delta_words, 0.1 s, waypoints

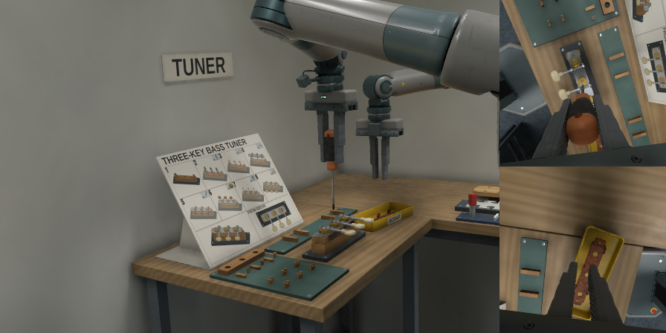R 366 348 1577, 0 100 0, 81 0 -58, 18. L 190 243 1330, 0 100 0, -68 0 73, 33. Base. Camera 475, -1 19 98, 100 6 0

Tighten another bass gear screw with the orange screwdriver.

R right 0 tipaway 0 close 1 L left 1 down 8 near 1 cw 5 close 10 B500499500
